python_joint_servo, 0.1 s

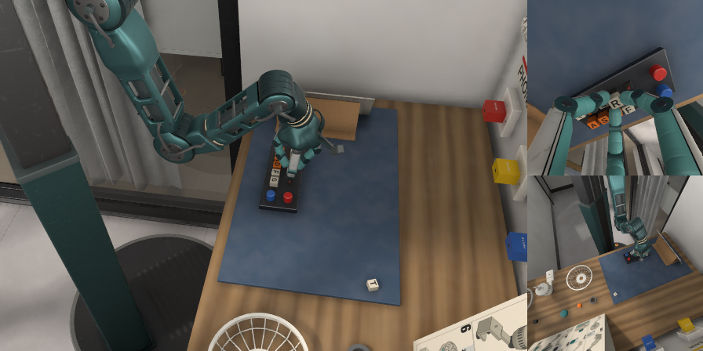R joints 43 9 126 21 -105 159, 346 -199 62, -9 8 -99, -98 18 10, 17, tips 0 -17 152, 14 8 152, -15 9 153. Torso joints 637. Base. Camera -122 -846 932, 34 57 -75, 85 -53 -1
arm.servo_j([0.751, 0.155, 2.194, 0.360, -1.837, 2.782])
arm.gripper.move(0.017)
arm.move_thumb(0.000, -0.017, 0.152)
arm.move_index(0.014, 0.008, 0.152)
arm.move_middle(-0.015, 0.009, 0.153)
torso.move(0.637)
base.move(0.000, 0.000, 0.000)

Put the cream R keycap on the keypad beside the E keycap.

arm.servo_j([0.751, 0.147, 2.186, 0.358, -1.822, 2.776])
arm.gripper.move(0.002)
arm.move_thumb(0.000, -0.011, 0.150)
arm.move_index(0.013, 0.007, 0.151)
arm.move_middle(-0.008, 0.002, 0.149)
